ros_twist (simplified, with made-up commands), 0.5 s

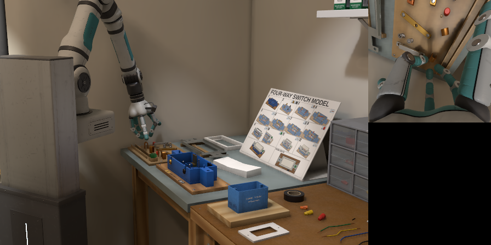R 503 9 61, 13 -16 -98, -34 92 -19, 22, tips 0 -19 146, 113 -36 129, 11 16 146, -11 15 146, -111 -36 131. Base. Camera -1103 -1153 521, 84 51 -20, 52 -86 -1

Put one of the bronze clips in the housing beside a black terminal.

twist: {linear: {x: -0.002, y: 0.000, z: -0.060}, angular: {x: 0.00, y: 0.00, z: 0.00}}
gripper: {position: 0.026}
thumb: {thumb_x: 0.000, thumb_y: -0.005, thumb_z: 0.000}
index: {index_x: 0.000, index_y: 0.000, index_z: 0.000}
middle: {middle_x: 0.002, middle_y: 0.005, middle_z: 0.000}
ring: {ring_x: -0.002, ring_y: 0.005, ring_z: 0.000}
little: {little_x: 0.000, little_y: 0.000, little_z: 0.000}
cmd_vel: {linear: {x: 0.000, y: 0.000}, angular: {z: 0.000}}
